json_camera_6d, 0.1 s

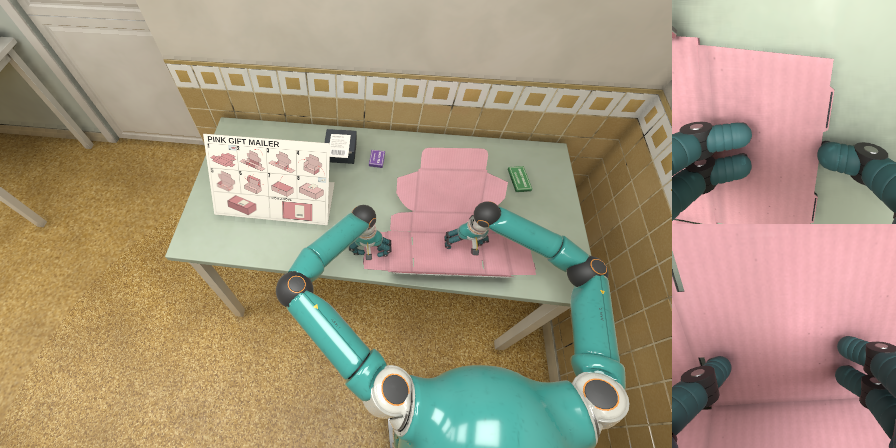R 429 66 1284, 2 40 92, -100 -3 3, 75, tips 0 -47 146, 12 46 146, -12 45 146. L 121 100 1294, 17 51 84, -98 5 17, 41, tips 0 30 131, 12 -28 131, -12 -28 131. Base. Camera 1174, -3 -51 -86
{"right": {"position": [0.429, 0.066, 1.284], "rotation": [-0.044, 0.916, -0.399, -0.999, -0.034, 0.032], "gripper": 0.075, "thumb": [0.000, -0.047, 0.146], "index": [0.012, 0.046, 0.146], "middle": [-0.012, 0.045, 0.146]}, "left": {"position": [0.121, 0.100, 1.294], "rotation": [-0.049, 0.859, -0.510, -0.984, 0.047, 0.174], "gripper": 0.041, "thumb": [0.000, 0.030, 0.131], "index": [0.012, -0.028, 0.131], "middle": [-0.012, -0.028, 0.131]}, "base": [0.000, 0.000, 0.000]}

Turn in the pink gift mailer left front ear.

{"right": {"position": [0.430, 0.079, 1.298], "rotation": [-0.041, 0.909, -0.415, -0.999, -0.029, 0.035], "gripper": 0.072, "thumb": [0.000, -0.044, 0.146], "index": [0.012, 0.044, 0.148], "middle": [-0.012, 0.045, 0.146]}, "left": {"position": [0.123, 0.095, 1.288], "rotation": [-0.050, 0.858, -0.511, -0.983, 0.048, 0.177], "gripper": 0.039, "thumb": [0.000, 0.027, 0.130], "index": [0.012, -0.028, 0.130], "middle": [-0.012, -0.029, 0.131]}, "base": [0.000, 0.000, 0.000]}
